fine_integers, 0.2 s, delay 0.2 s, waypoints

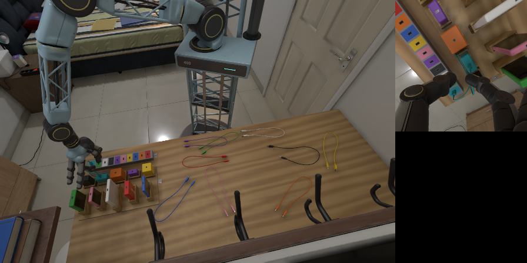R 672 -398 183, 3 5 -100, 99 -10 3, 15, tips 0 -21 176, 30 124 157, 0 18 178, -30 125 157. Camera 904 253 1016, -54 -21 -81, -31 95 -4
67192,-39751,18331,-23193,-20928,-916,1492,0,-2050,17612,3034,12422,15748,0,1772,17829,-3034,12480,15694

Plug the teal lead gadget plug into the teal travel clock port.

67147,-39979,18241,-24264,-19506,-1363,1496,0,-2049,17620,3034,12500,15700,0,1789,17842,-3034,12443,15728
